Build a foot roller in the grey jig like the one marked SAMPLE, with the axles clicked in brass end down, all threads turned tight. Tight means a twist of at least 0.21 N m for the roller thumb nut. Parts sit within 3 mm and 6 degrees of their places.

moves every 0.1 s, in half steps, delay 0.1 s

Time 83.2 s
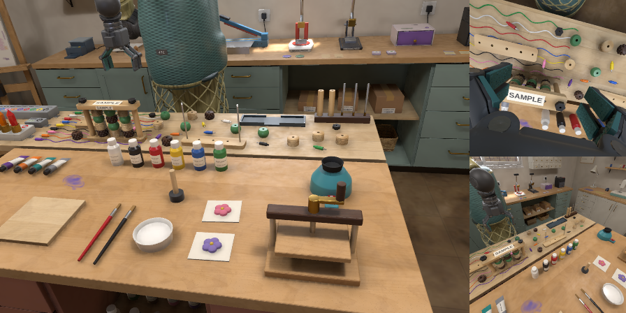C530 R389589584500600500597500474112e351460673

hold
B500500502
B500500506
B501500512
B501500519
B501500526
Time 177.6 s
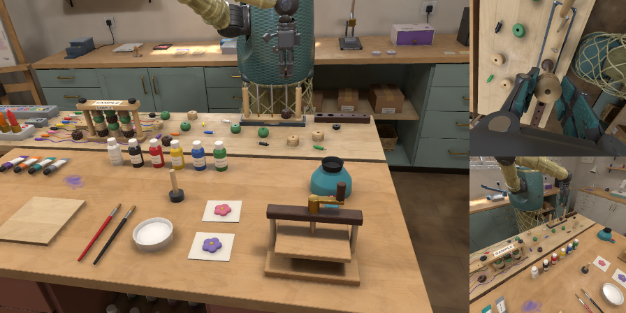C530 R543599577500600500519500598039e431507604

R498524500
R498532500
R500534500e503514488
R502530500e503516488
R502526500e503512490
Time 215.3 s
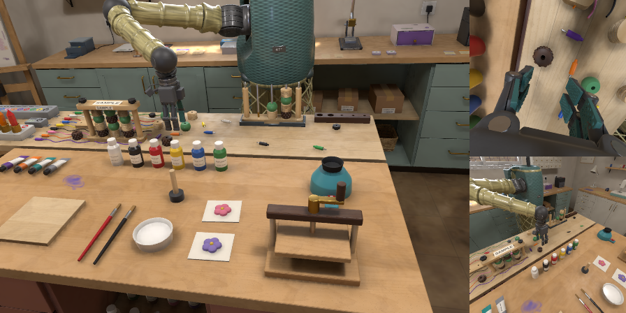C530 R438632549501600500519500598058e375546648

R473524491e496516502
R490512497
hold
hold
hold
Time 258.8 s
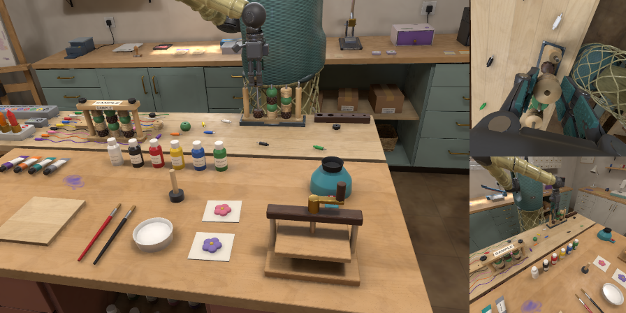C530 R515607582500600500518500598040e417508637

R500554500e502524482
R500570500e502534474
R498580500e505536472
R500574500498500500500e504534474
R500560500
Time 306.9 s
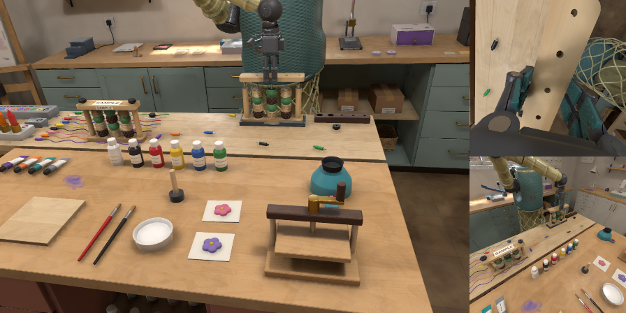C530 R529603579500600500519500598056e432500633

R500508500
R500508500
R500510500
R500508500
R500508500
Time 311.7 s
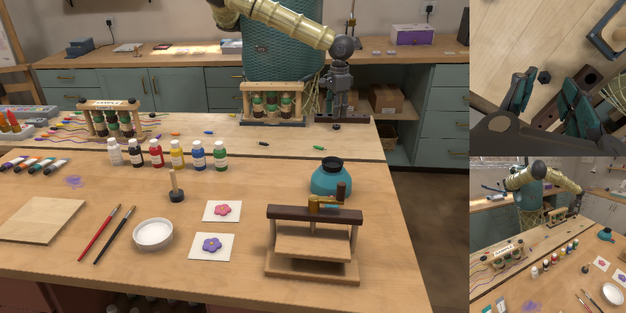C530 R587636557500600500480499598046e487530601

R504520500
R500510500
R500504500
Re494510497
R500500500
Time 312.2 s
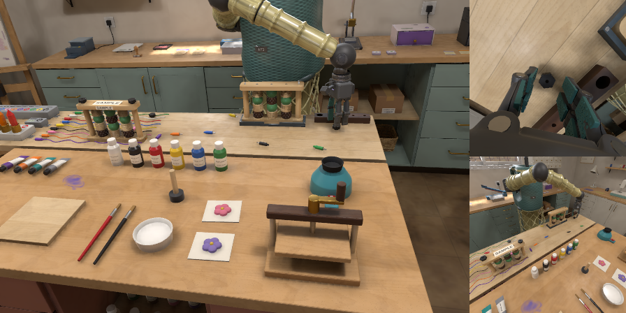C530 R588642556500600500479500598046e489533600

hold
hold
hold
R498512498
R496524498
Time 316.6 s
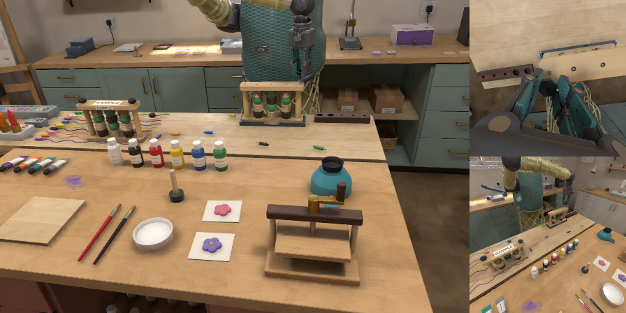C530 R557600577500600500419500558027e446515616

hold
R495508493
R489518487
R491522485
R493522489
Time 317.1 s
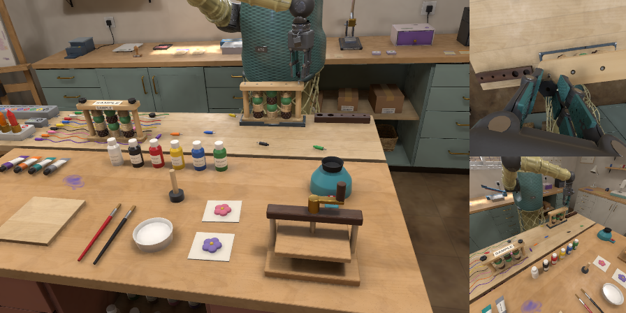C530 R555602576500600500418500558027e446516615

R496518496
R500514498
R500510500
R500504500
hold
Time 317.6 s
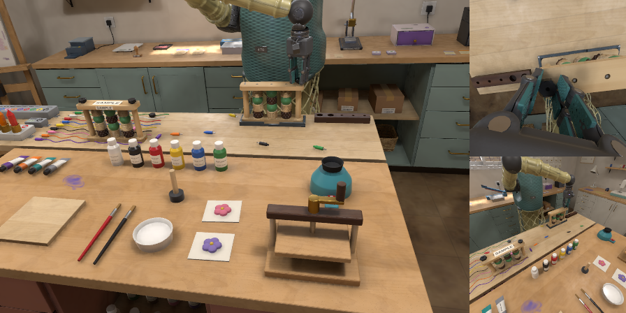C530 R555606574500600500418500558028e446518614

hold
hold
R500502500500546500500e508486505
R500502500500592500500
R500504500500610500500e525452516
R500504500500610500500
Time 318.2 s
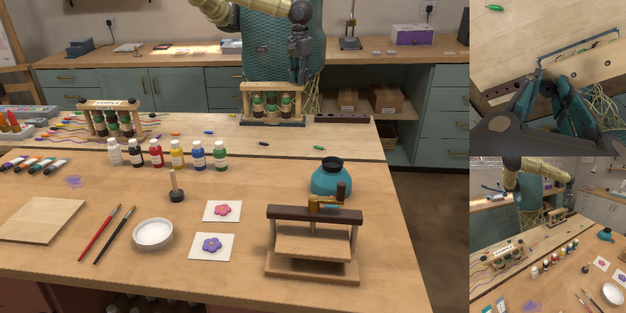C530 R555606574500600500441500581027e448513616

R500504500500610500500e532448521
R500504500500612500500
R500504500500610500500e540446524
R500504500500610500500
R500504500500610500500e549444529
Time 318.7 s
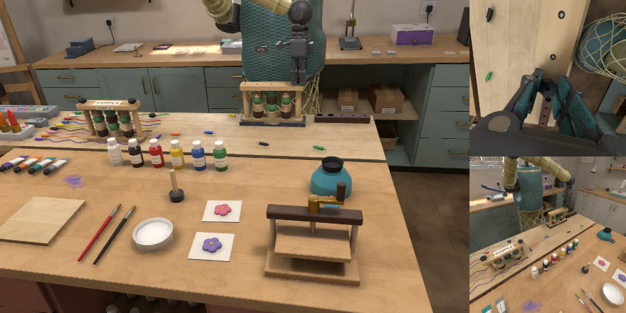C530 R555606574500600500539500592027e456499622

R500504500500612502500
R500504500500612500500e559444532
R500504502500610500500
R500504502500610500500e571448535
R500504502500610500500
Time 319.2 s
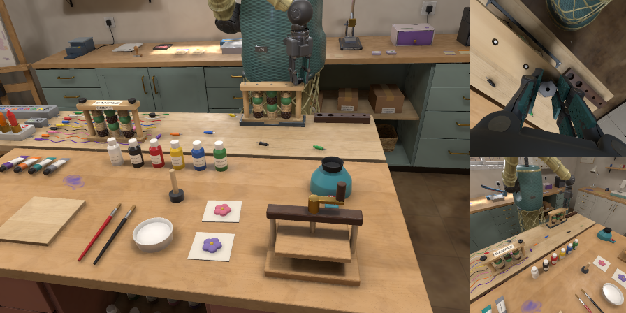C530 R555606574501600500599499514027e471484631

R500504500500610500500e579456540
R500504500500610502500
R500504500500604500500e558476526
R500504500500596500500e523492508
R500504500500592500500e512498501
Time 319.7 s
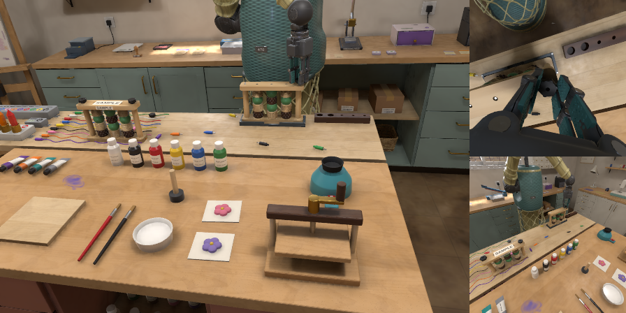C530 R554606574500600500564500423027e489473641

R500504500500592500500e498504496
R500504500500580500500e500504498
R500504500500546500500
hold
R500504500500502500500
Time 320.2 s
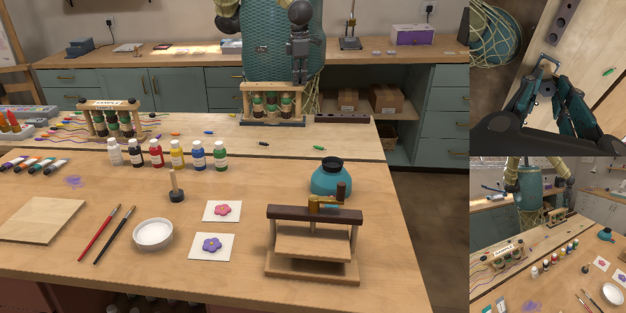C530 R554606574500600500499500400027e491472641

hold
R500500500
hold
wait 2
R500502500500454500511
R500502500500406500500e429534463
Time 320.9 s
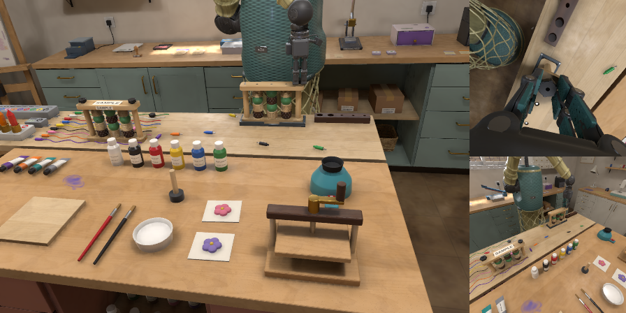C530 R554606574500600500498500400027e491472642

R500502500502388500500e414548454
R498500500500388500500
R502498500500388500500e426552459
R504498502500390500500e428558459
R500500500500390500500
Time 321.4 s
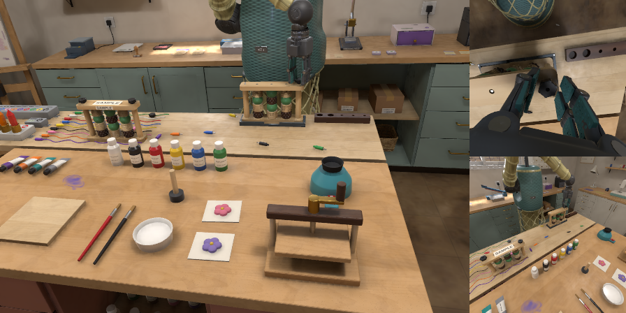C530 R555606574500600500587500450039e471483631

R498500500500388500500e441560466
R502498500500388502500e445562465
R500498500500390502500
R500500500500390500500e458558472
R500500500502388500500e458562472
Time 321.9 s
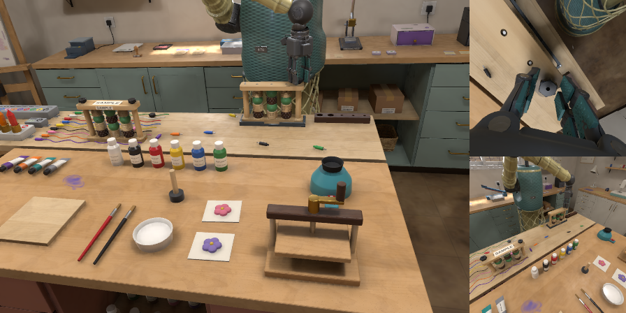C530 R554606574500600500591500541039e456499622

R500500500502388500500e466560475
R502500500500390500500e472554479
R502500500500392500500e474554479
R500500500500392500500
R500500500500392500500e481548484
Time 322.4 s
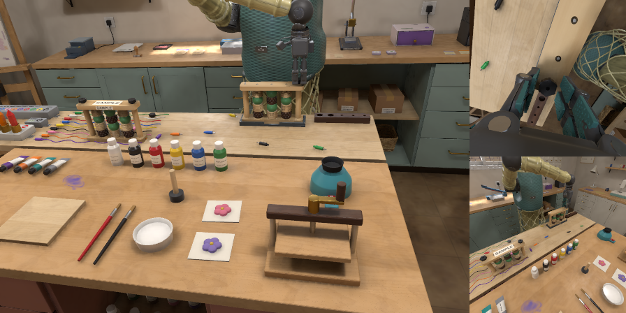C530 R554606574500600500501500600039e447515615

R502500502500394500500e481550484
R502500500500394500500e485548485
R500500500500394500500e487542487
R500502500500394500500e489542487
R500500500500394500500e491540489
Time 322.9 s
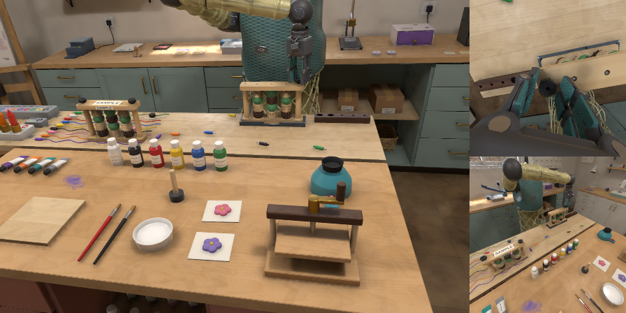C530 R554606574500600500416500555039e442527611

R500500500500394500500e491536491
R500500500500394500500e495538489
R502500502500442500462
R502502500500526500500e502492502
R500500500500586500500e507470507
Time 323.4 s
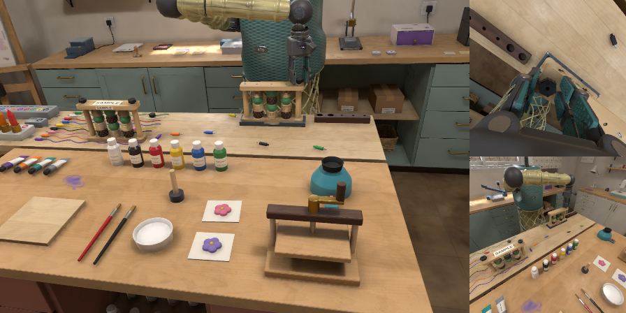C530 R554606574500600500401500486031e440537609

R500500500500604500500e509462509
R500500500500606500500e511460511
R500500500500606500500e513460511
R500500500500608500500e513460511
R500500500500608502500
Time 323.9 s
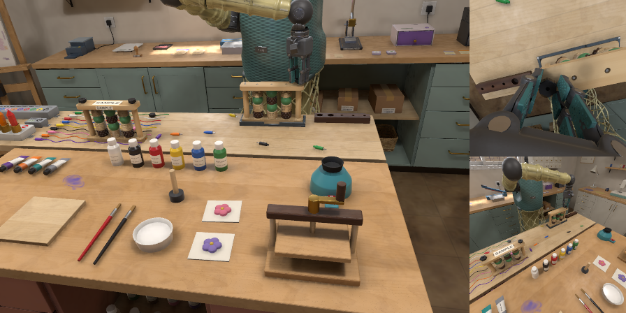C530 R555606574500600500432500573028e442527612

R500500500500606500500e519454514
R500500500500606500500e517456516
R500500500500606500500e521454516
R500500500500608500500e524450518
R500500500500612500500e528446521
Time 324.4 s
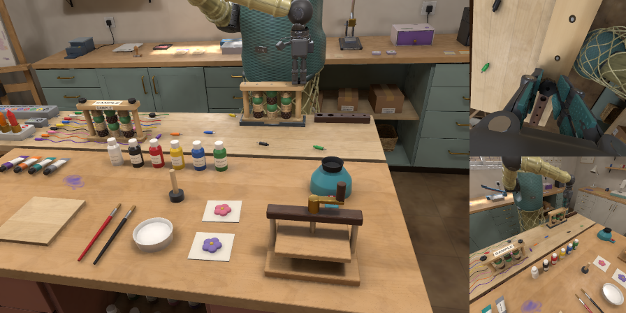C530 R555606574501600500525500597028e447515616

R500500500500612500500e532444521
R500500500500612502500e536444524
R500500500500612502500
R500500500500612500500e544440528
R500500500500612500500e545442528
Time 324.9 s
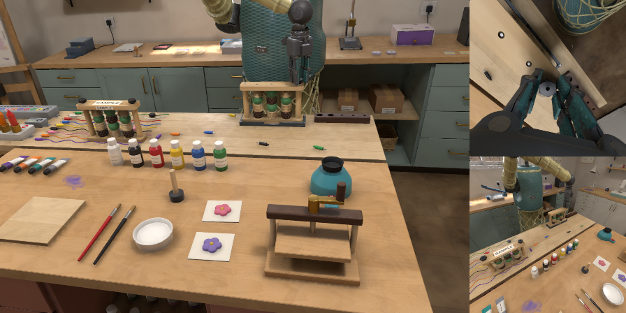C530 R555606574500600500596500527028e456499622

R500500500500612500500e553442531
R500500500500612500500e559442536
R500500500500610500500e563444536
R500500500500610500500e569446539
R500500500500612500500e574450541
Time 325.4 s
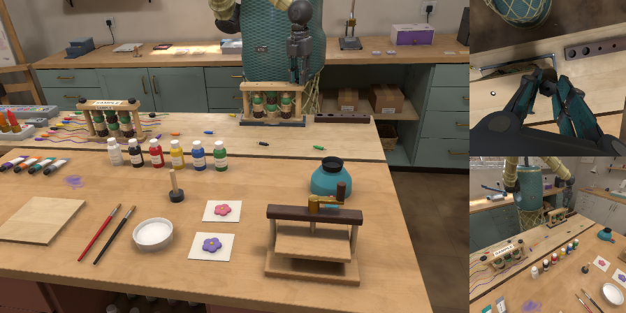C530 R555606574501600500571500430028e470484631

R500500502500612502500e578454542
R500500500500604502500
R500500500500566502500
hold
R500500500500502500500
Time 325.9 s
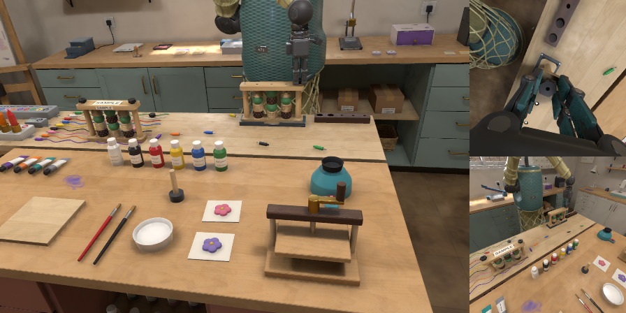C530 R555606574500600500498500400028e489473641

hold
R500500500500492500510e488504495
R500500500500454500500e460518480
R500500500500412500500e431534465
R498500500500392500500
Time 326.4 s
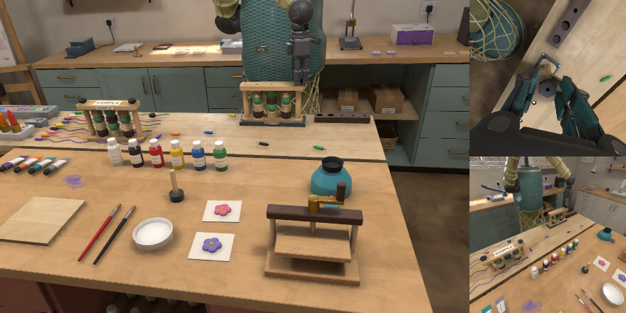C530 R555606574500600500521500402038e486474639

R500500500500388500500e422550458
R502500500500388500500e424556457
R500500500500388500500e432558459
R498500500500388500500e439560464
R500500500500388500500e445560467
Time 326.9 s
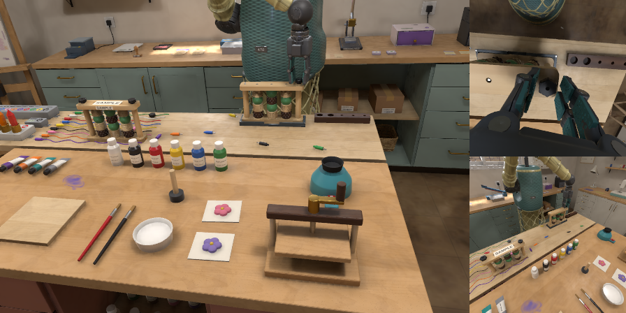C530 R554606574500600500595500469038e466488628

R502500500500390500500e451560467
R502500500500390502500e457560470
R500500502500388502500
R500500502500388500500e464558474
R502500502502388500500e466560475
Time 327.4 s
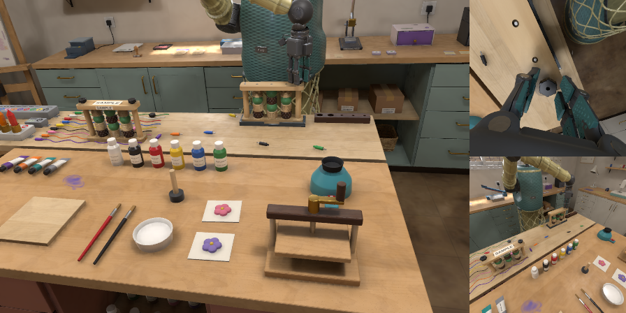C530 R554606574500600500574500567038e453504620

R500502500502390500500e472558477
R500500498500392500500e476554480
R500500500500392500500e478550482
R502500502500392500500e486548483
R502500500500394500500e485546485
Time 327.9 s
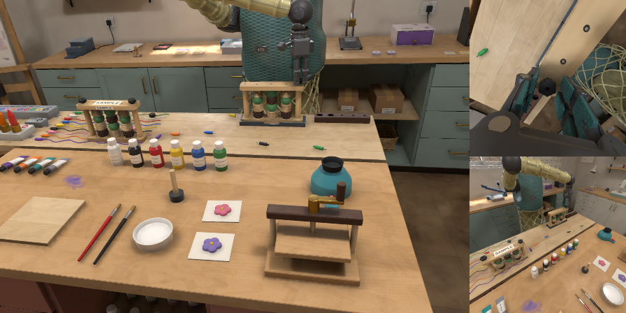C530 R554606574500600500491500600038e445519614

R500500500500394500500e485544487
R500500500500394500500e487542489
R500502500500394500500e489540489
R500500500500394500500e491540489
R500500502500394500500e489538491
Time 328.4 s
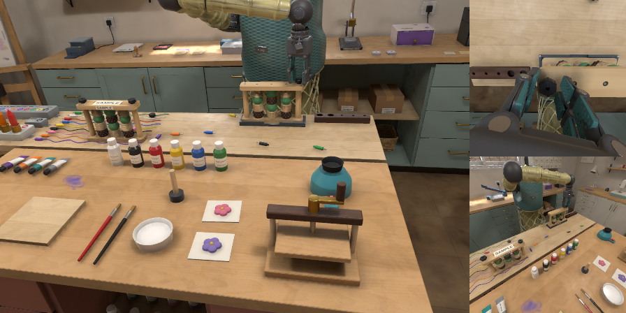C530 R554606574500600500407500537038e441531610

R502500500500394500500e493536491
R500500500500442500462
R502500500500526500500e502492502
R500500500500586500500e505470507
R500500500500604500500e509462509
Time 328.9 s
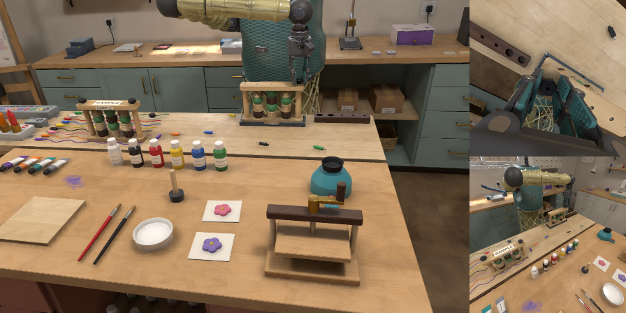C530 R554606574500600500400500503028e440536609

R500500500500606500500e513460509
R500500500500606500500e511460511
R500500500500608500500e513458511
R500500500500608502500e515458511
R500500500500606500500
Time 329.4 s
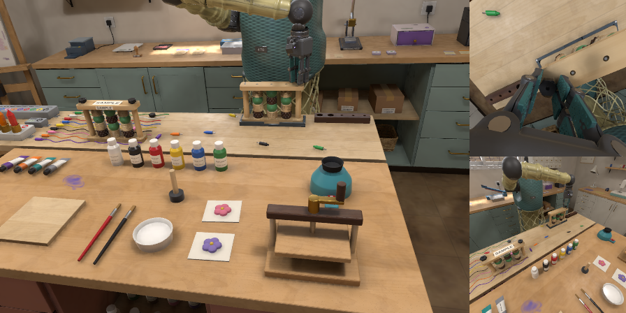C530 R554606574500600500448500586028e443526612

R500500500500606500500e519452516
R500500500500606500500e521454516
R500500500500606500500e523452516
R500500500500608502500e526448519
R500500502500610502500
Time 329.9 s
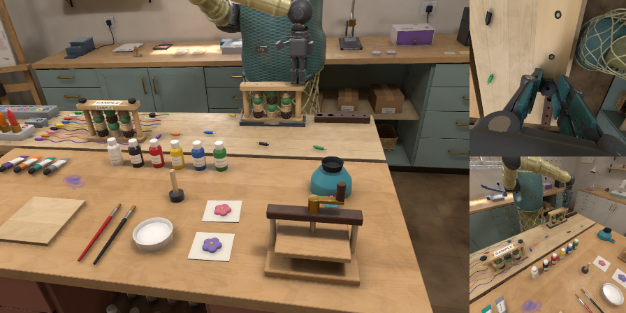C530 R554606574501600500544500590028e447513616

R500500500500610500500e534444523
R500500500500610500500e536446524
R500500500500610500500e542444526
R500500500500612500500e547442529
R500500500500612502500e551442531
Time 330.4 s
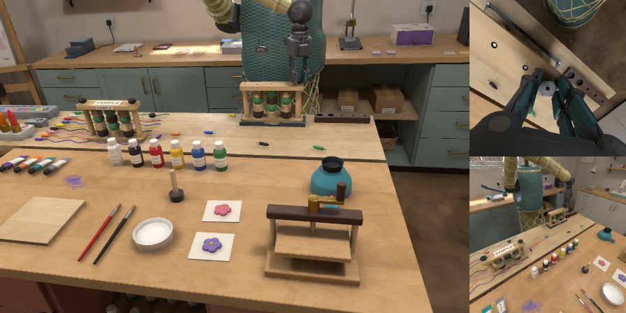C530 R555606574501600500600499509028e457498623

R500500500500612502500
R500500500500612502500e565440536
R500500500500612502500
R500500502500612502500e573446539
R500500502500610502500
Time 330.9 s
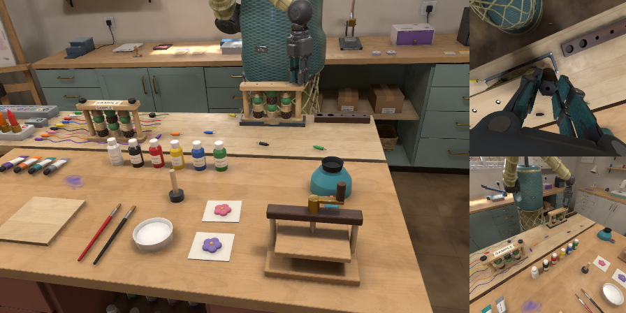C530 R554606574501600500565500424028e472482632

R500500500500606500500e577458539
R500500500500570500500
R500500500500526502500
hold
hold
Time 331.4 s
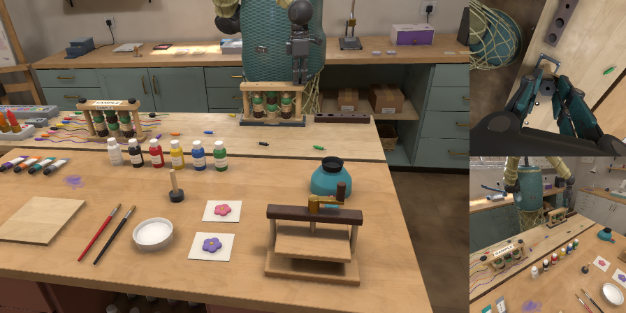C530 R555606574500600500498500400028e487474640

R500500500500454500510e464518480
R500500500500406500500e429538463
R498500498500388500500e422548458
R498502500500388500500e426552459
R502500502500388500500e430556459
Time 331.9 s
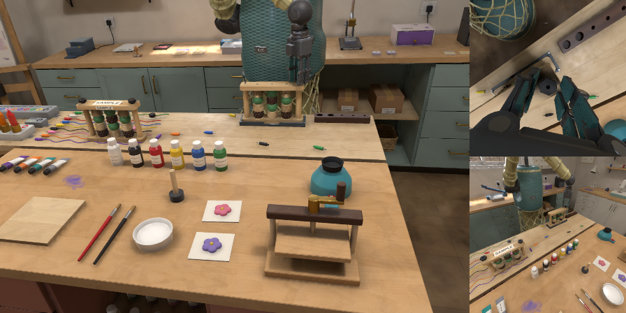C530 R554606574500600500559500419038e476480634

R502500500500388500500e435558462
R500500500500388500500e441560464
R500502500500390502500e447560467
R500500500500390502500
R502500500500388500500e456560472
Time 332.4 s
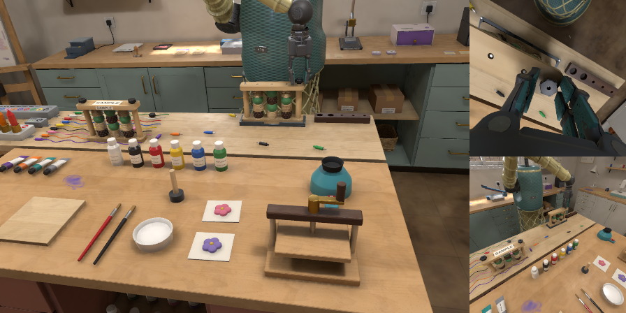C530 R554606574500600500599500511038e459496624

R500500500500388500500e458562472
R498502500500390500500e464560474
R500500500500392500500e470554477
R502500502500392500500e476552480
R502500502500394500500e480550482
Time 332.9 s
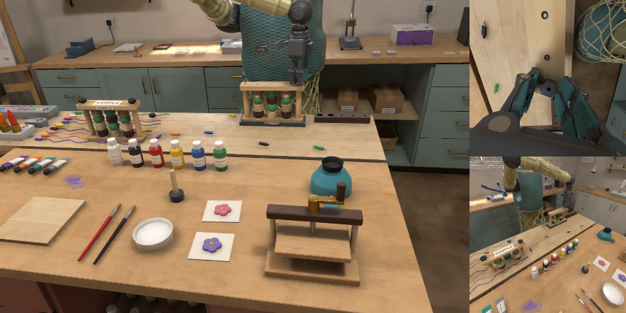C530 R554606574500600500551500586038e448511617

R500502500500394502500e482550482
R500500500500394502500
R502500500500394500500e485546485
R502500500500394500500e487548485
R500502500502394500500e487546487
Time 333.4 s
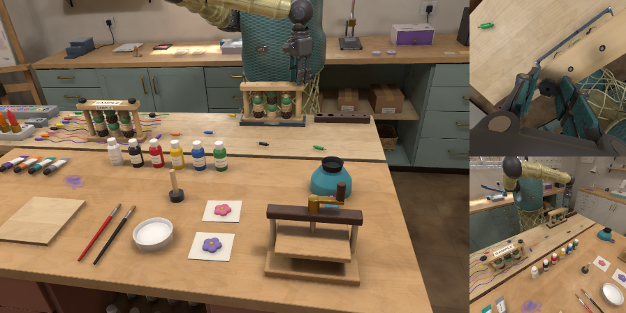C530 R555606574500600500455500589038e443524612

R500502500500392500500e489542489
R500500500500392500500e489538491
R500500500500394500500e493536491
R500500500500394500500e493536491
R500500500500434500462
